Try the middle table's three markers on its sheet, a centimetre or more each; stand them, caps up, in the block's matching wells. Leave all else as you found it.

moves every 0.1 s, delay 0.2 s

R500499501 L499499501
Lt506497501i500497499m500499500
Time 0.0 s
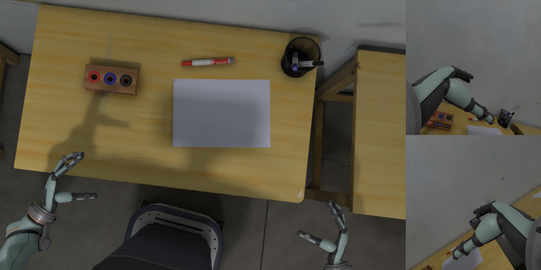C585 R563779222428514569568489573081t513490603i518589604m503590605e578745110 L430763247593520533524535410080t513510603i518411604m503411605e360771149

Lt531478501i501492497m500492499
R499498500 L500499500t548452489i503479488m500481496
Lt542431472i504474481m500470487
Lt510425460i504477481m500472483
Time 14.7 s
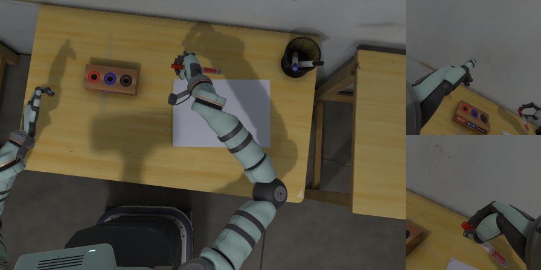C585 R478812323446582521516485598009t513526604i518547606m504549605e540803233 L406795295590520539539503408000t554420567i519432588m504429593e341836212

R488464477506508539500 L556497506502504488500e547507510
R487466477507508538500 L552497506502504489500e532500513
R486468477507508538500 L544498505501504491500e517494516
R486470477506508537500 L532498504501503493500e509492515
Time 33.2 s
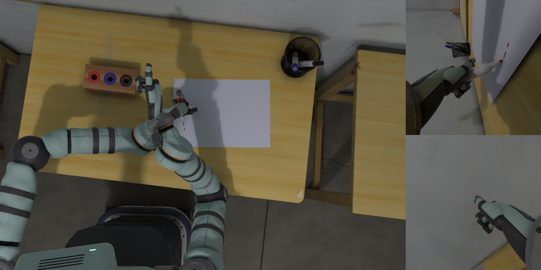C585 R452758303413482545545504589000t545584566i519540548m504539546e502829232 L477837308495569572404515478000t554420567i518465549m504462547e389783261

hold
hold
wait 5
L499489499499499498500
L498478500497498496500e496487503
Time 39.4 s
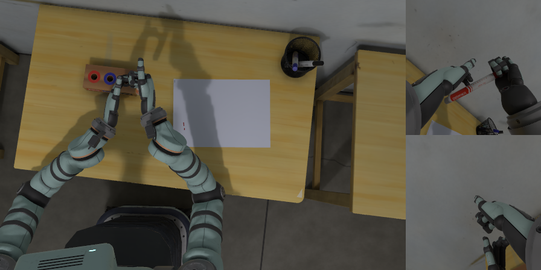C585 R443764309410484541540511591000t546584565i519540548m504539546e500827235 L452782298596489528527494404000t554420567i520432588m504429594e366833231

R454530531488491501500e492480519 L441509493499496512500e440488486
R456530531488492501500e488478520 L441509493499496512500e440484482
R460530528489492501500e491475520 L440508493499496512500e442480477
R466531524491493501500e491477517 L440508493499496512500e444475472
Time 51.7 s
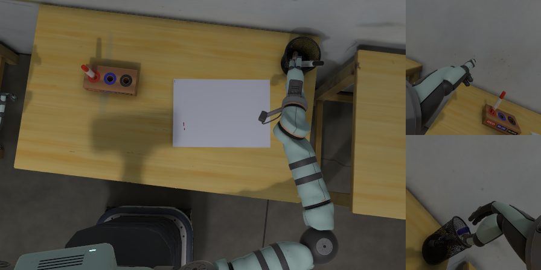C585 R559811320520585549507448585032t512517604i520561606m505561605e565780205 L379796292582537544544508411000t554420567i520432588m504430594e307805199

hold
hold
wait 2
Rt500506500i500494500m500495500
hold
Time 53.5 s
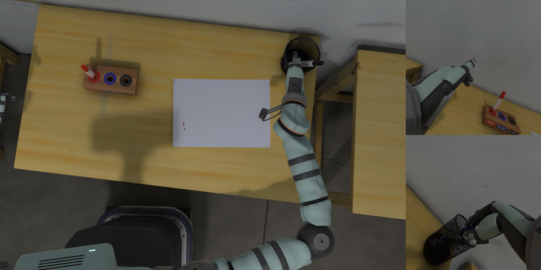C585 R559814322520585550507448585006t513529604i520544605m505550605e564783207 L379796292582537544544508411000t554420567i520432588m504430594e307805199

R498471493498500500500t500509497
R500459495494500502500m499492497
R503451500490500503500
R505446504487500504500
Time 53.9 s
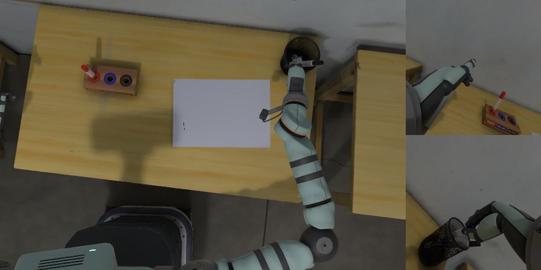C585 R559805320519586547508451587004t513530604i520543604m506550605e565778206 L379796292582537544544508411000t554420567i520432588m504430594e307805199

R496447504487498506500 L505498500500500499500
R480454500488495507500t500511496i499497499m500491496 L514498501500501497500
R463467494491493507500t500509497i499498499m500492496 L525498502501502495500
R447482489495491507500 L536498504501503493500
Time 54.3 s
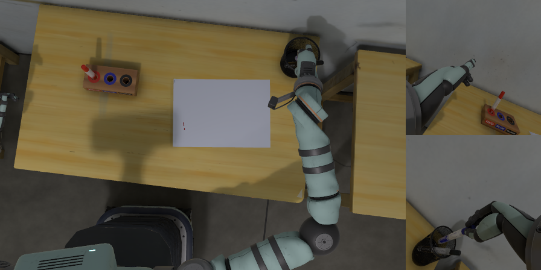C585 R558784321512594531509468594004t513530604i520543604m505550605e563767212 L381796292583536544544508410000t554420567i520432588m504430594e307806199

R439491487497490507500t500510497i499497499 L545497505501504491500
R437494486498489507500t500512496m500491496 L553496506502504489500
R436495485498489507500t501514495i499496498m500490495 L558497507502504488500
R435495485498489507500t501515494i499495498 L559497507502505488500e553529527
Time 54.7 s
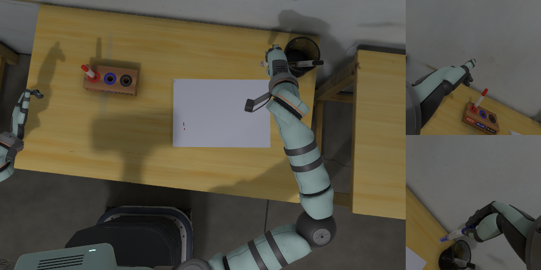C585 R531776316497597524496476597004t513530604i519543605m505550605e560764218 L401795295589523539540503408000t554420567i520432588m504430594e323822213

R435495486497489508500m499489495 L559497507502505488500e554523522
R435495486497489508500i499496499 L558497506501504488500e556520517
R434495486498488507500 L555497506501504489500
R434495486498488507500 L549498506502504490500
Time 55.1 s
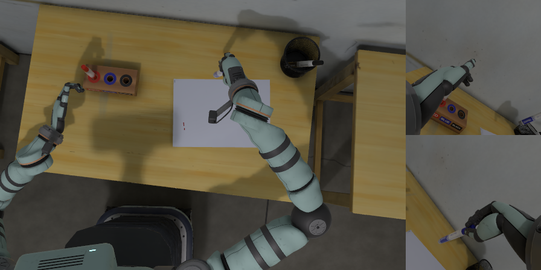C585 R506775311486597520484478596003t513531603i520542604m506550605e557764222 L425794297594508534534500406000t554420567i520432588m504430594e341831221

R437495486498489507500 L540498505501503492500
R442496487498490507500 L529499503501502494500
R452496489499492506500 L517499501501501496500
R464496491499494505500
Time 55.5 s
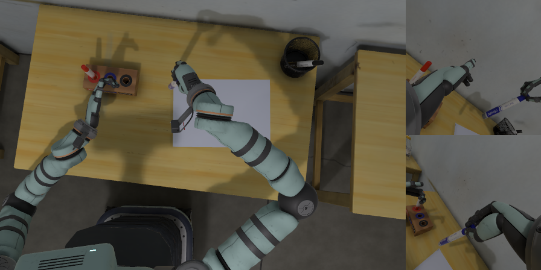C585 R476773305473595512469479593003t513531603i519543605m505550606e548765235 L447793300596493528528497404000t554420567i520432588m504430594e365837225

R478497494499496503500
R490498497t499511497i499497499
Rt499508497i500499499m500490495
Rt499509497
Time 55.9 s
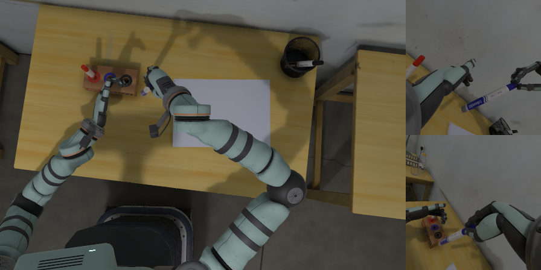C585 R465772302468594510464479591003t513531603i519543605m505550606e544766239 L449793300596492528528497404000t554420567i520432588m504430594e367837225

hold
Rm499491496
hold
L498498500
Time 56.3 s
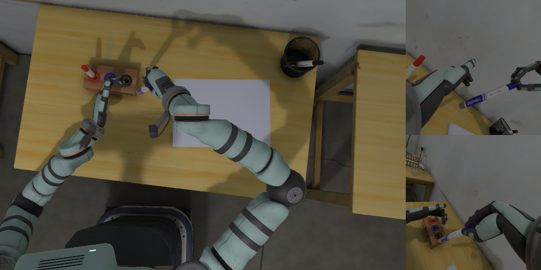C585 R465772302468594510464479591004t513529604i520543604m506549605e544766239 L448793300596492528528497404000t554420567i520432588m504430594e367837225

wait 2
L499499499
hold
L502499499
L515499502497500499500e510496509
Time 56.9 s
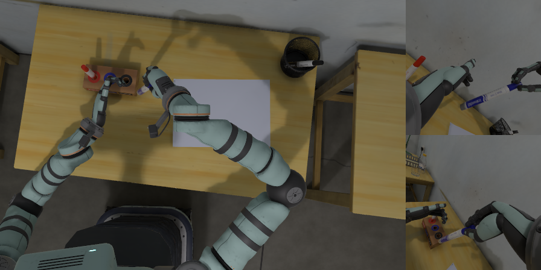C585 R465772302468594510464479591004t513530604i520543604m506549605e544766239 L448793300596492528528497404000t554420567i520432588m504430594e367837225

Ri500500501m499491495 L529500506495500499500e519491517
L536498508e526490516
L535496508e530491512
Ri499498499 L528496503e526494507
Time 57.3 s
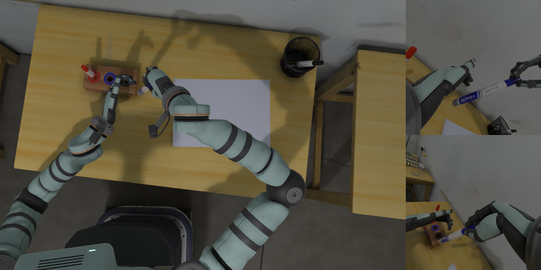C585 R465772302468594510464479591004t513530604i520544605m505549605e544766239 L457794302596492529528492404000t554420567i520432588m504430594e371836228

L520496499
L511497497
L506497497
hold
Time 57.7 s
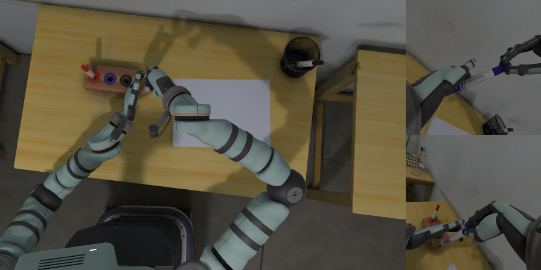C585 R465772302468594510464478591004t513530604i520543605m505549605e544766239 L468793304596492529528492404000t554420567i520432588m504430594e382833231

hold
hold
R499498499
Li500501500m500501499
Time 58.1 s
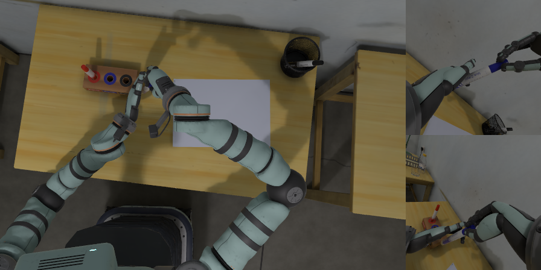C585 R465772302468594510464478591004t513529604i520543605m505549605e544766239 L470793304596492529528492404000t554420567i520432588m504430594e384833231

Li499511494m500512493
hold
Li499510493m500511493
Ri500500499 Li500509492m500510492
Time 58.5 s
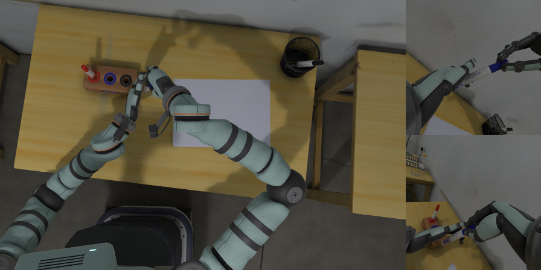C585 R465772302468594510464478591004t513529604i520543605m505549605e544766239 L470793304596492529528492404000t554420567i519439585m504437590e384833231

Li500508492m500509491
Li500507492m500507491
Li500505491m500506491
Li500505491m500506490
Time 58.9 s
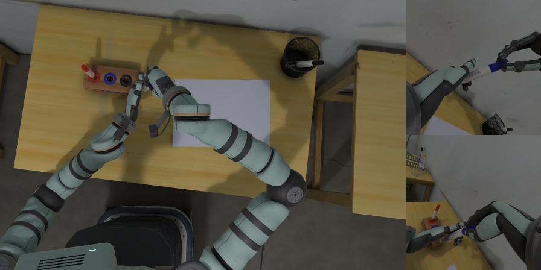C585 R465772302468594510464478591004t513530604i520544604m505549605e544766239 L470793304596492529528492404000t554420567i519451574m504450578e384833231

Li500499501m500506490
Li500501499m500501499
Lt499499499i500501497m500501497
Lt497498499i500502495m500501495
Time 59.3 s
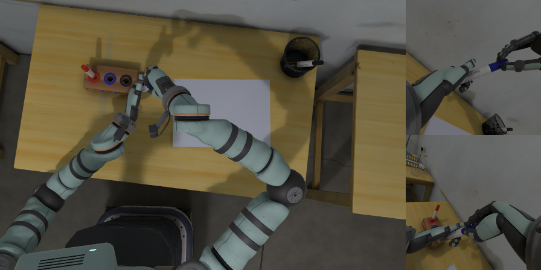C585 R465772302468594509464479591004t513530604i520544604m505549605e544766239 L470793304596493529528492404000t554420567i519454570m504456567e384833231

Lt496498499i500502495m500501495
Lt495498499i500502495m500501496
Lt496498499i500502495m500501495
Lt497499499i500502495
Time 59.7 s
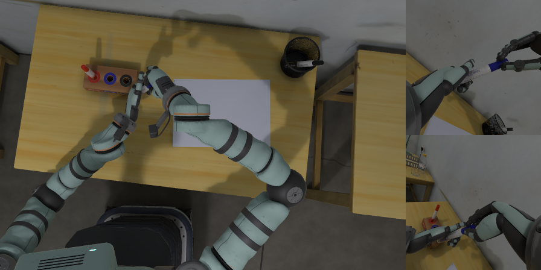C585 R465772302468594509464479591005t514530604i520544604m505549605e544766239 L470793304596493529528492404000t551418566i519456567m504457563e384833231

Lt497499500i500502495m500500495
Rt497511496i499496499m500490495 Li500501494m500500495
Rt497512496i499495499 Li500501493m500500495
Rt499506499i499498500m500495498 Li500501493m500499494
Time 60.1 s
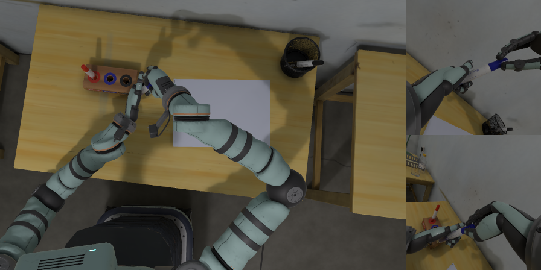C585 R465772302468594509464479591005t514530604i520546605m505549605e544766239 L470793304596493529528492404000t547416566i518459564m504457558e384833231

Rt500499500i500500499m499500500 Li501500493m500499494
Ri500501499m499501500 Li501500492m500498493
Rt499498499i500502499m500501499 Li501500492m500498494
Rt499498500i499502500m500502500 Li500499493m500498494
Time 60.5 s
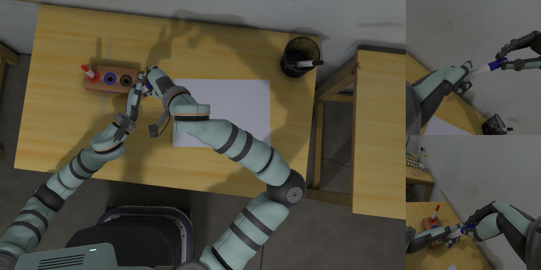C585 R465772302468594509464479591007t515529604i521547605m505550605e544766239 L470793304596493529528492404000t546416566i519462557m504459554e384833231

Rt499496500i499502500m500503500 Lt501500500i500499493m500497494
Rt499490500i500511500m500509500 Lt504501501i500498493m500497494
Rt498484500i499518499m500513500 Lt506502501m500497494
Rt499489500 Lt506503501m500498495
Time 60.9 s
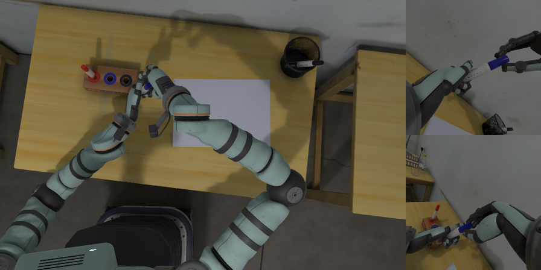C585 R465772302468594510464478591017t514524604i521552605m505555605e544766239 L470793304596493529528492404000t548416566i519464551m504461549e384833231

Ri499507500 Li500498497
Lt502502501
Rm500501500
R501493498
R503485497
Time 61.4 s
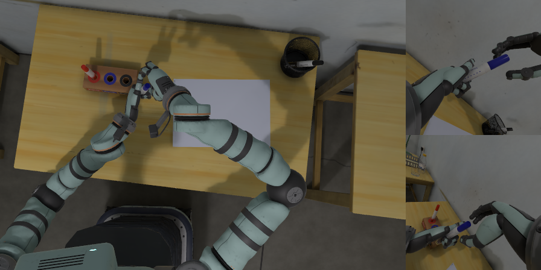C585 R465772302468594510464478591040t513513604i520566605m505565605e544766239 L469793304596492529528492404000t553419566i519465550m504462547e384833231

R506484496499503506500
R508489495498506516500
R509496494497509525500
R508504494496512531500
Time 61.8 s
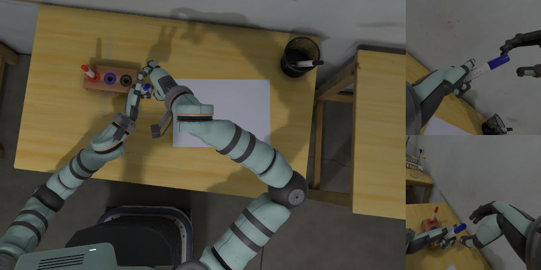C585 R467767301461592510469477592040t513513604i520566605m505565605e547766236 L469793304596492529528492404000t553419566i519465550m504462547e384833231

R507509494495513533500
R506510494495513533500
R503510494495513533500
R500510494495512533500
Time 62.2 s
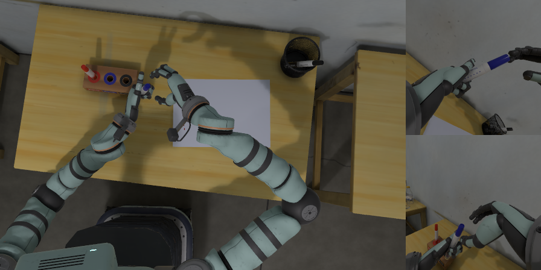C585 R470769300430570514494474596040t513513604i520566605m505566605e554773227 L470793304596493529528492404000t553419566i519465550m504462547e384833231

R497510494495512533500
R494509494495513534500
R493508495496513533500
R492507496496512531500
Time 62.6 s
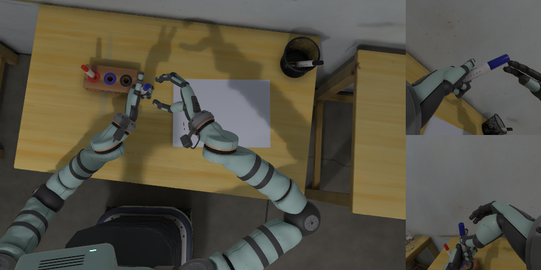C585 R470772298408530526523486596040t513513604i520566605m505566605e556791220 L469793304596492529528492404000t553419566i519465550m504462547e384833231

R493505497496511526500
R494503498497508519500
R495501498499505511500
hold
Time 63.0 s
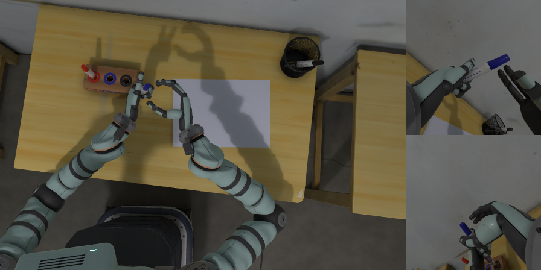C585 R468774297410490542542507591040t513513604i520566605m505566605e539823217 L469793304596492529528492404000t553419566i519465550m504462547e384833231

R499499499500500501500
hold
hold
Rt505502501i501504500m500501500
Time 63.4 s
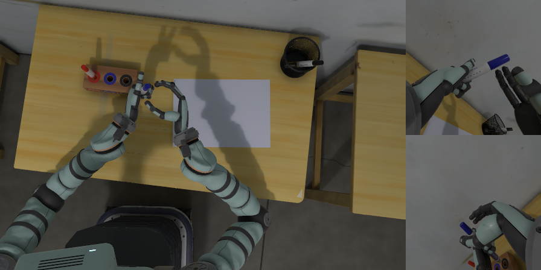C585 R467775297413481546544513589040t513513604i520566605m505566605e532829216 L470793304596492529528492404000t553419566i519465550m504462547e384833231

Rt527517498i501517499m500510501
Rt542535487i502534492m500530501
Rt538551472i502542483m499547492
Rt513556463i501533482m498546483
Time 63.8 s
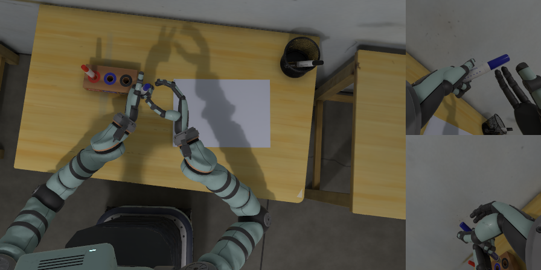C585 R467775297413481546544513589041t530521604i521577605m505572606e532829215 L469793304596492529528492404000t553419566i519465550m504462547e384833231

Rt491544469m499528485
Rt491522483i500509492m499516487
Ri500501498m500507494
Rt500501499i499486508m500494504
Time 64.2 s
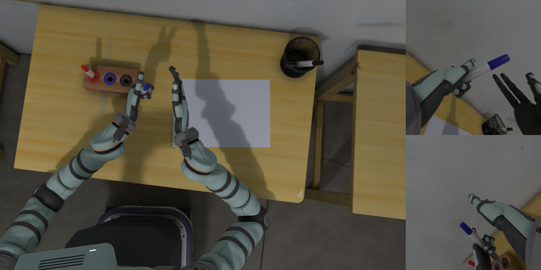C585 R467775297413481546544513589025t554581566i522615587m504622592e532829216 L469793304596492529528492404000t553419566i519465550m504462547e384833231

Rt501498502i498465510m500471512
Rt502497503i498457502m500453508
Rt502497503i498467494m500457498
Ri499484493
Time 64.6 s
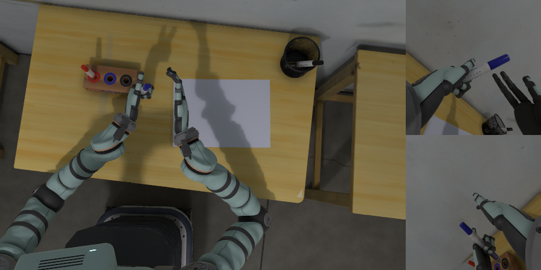C585 R467775297413481546544513589003t552583565i521592595m504606599e532829216 L469793304596492529528492404000t553419566i519465550m504462547e384833231

Rm500490495
hold
Rt500499500
R494497501m500499500
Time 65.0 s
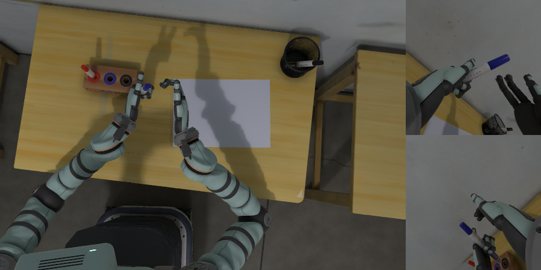C585 R467775297413481546544513589000t554581567i519568588m504572594e532829216 L469793304596492529528492404000t553419566i519465550m504462547e384833231

R488495505501500499500
R478493511502500499500
R468492515
R467492514
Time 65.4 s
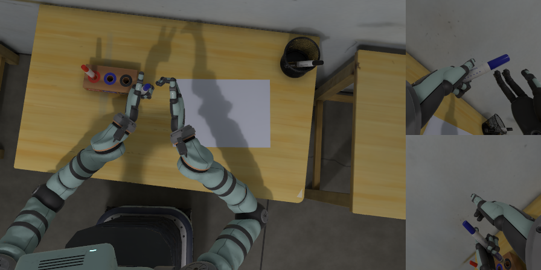C585 R464774299413481546544512589000t554580567i519568588m504571593e530829218 L470793304596492529528492404000t553419566i519465550m504462547e384833231

R474493510
R483494505
R491496501
R496497500
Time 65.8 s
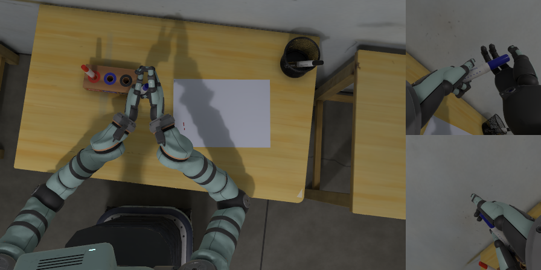C585 R451771305413481545544511589000t554580567i519568588m504571593e518829227 L469793304595492529528492404000t553419566i519465550m504462547e384833231

hold
hold
Ri500498500m500499499 Lm500498497
Ri500489494m500488493
Lm500497496
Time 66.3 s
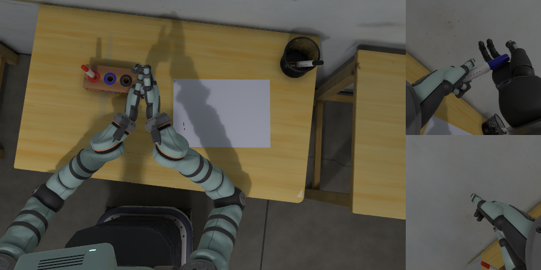C585 R450771305413481546544511589000t554580567i519568588m504570593e515829228 L469793304596492529528492404000t553419566i519465550m504462547e384833231

Ri500490493m500489493
Ri500491492m500490492
Ri500492492m500491491
Ri500493492m500493491
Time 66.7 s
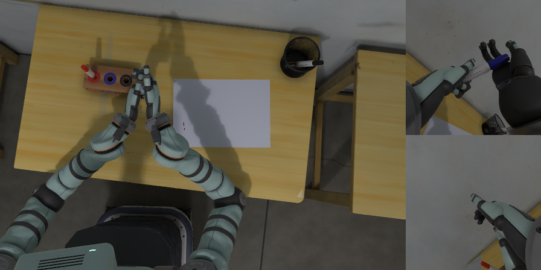C585 R450771305413481545544511589000t554580567i519555581m504557585e515829228 L469793304596492529528492404000t553419566i519465550m504463547e384833231

Ri500495491m500494491
Ri499495491m500494490
Ri500495491m500494490
Ri500495491m500495490
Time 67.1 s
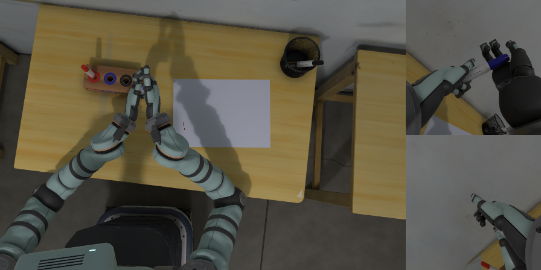C585 R450771305413481545544511589000t554580567i519547569m504548573e515829228 L469793304596492529528492404000t553419566i519465550m504463547e384833231

Ri500497493m500496492
Rt499501500i500500499m500500499
Rt498501500i500500498m500500498
Rt497502499i500500497m500500496
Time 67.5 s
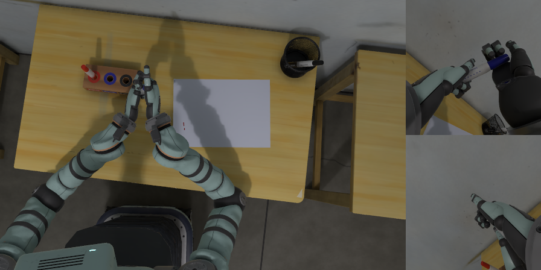C585 R450771305413481545544511589000t554580567i519542559m504542562e515829228 L469793304596492529528492404000t553419566i519465550m504463547e384833231

Rt496502499i500500495m500500494
Rt496502499i500500494m500500493
Rt496502499i500501494m500501494
Rt496502499i501501494m500501493
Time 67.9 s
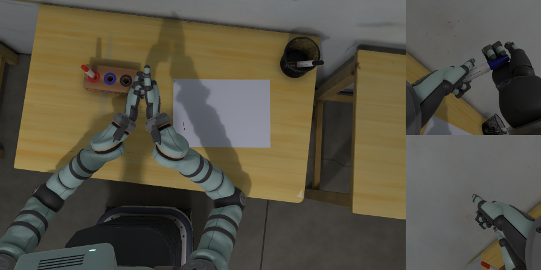C585 R450771305413481545544511589000t551582566i519542556m504542557e515829228 L469793304596492529528492404000t553419566i519465550m504463547e384833231

Ri501502494m500502494
Rm500502494
Ri500502495m500502494
Rt499500500i500503496m500503494 Lm501498497
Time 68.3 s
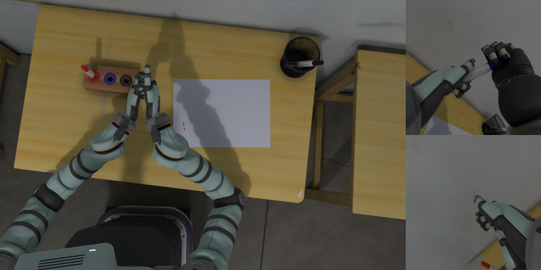C585 R450771305413481546544511589000t547584565i520541550m504541551e515829228 L470793304595492529528492404000t554419567i519465550m504463546e384833231

Rm500503494
Rm500503494
Lm500497497
Li501497497
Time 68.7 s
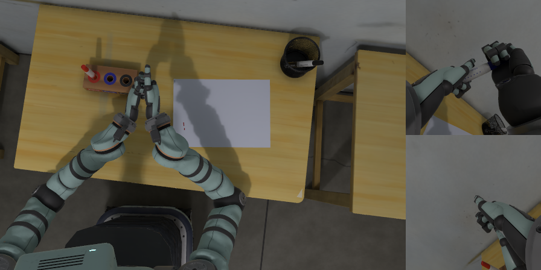C585 R450771305413481546544511589000t546584565i519540548m504539548e515829229 L470793304595492529528492404000t554419567i519465550m504463546e384833231

R500498498
R500497498 L499499499i501496497m500495497
R501495498
R501493498 L498500499
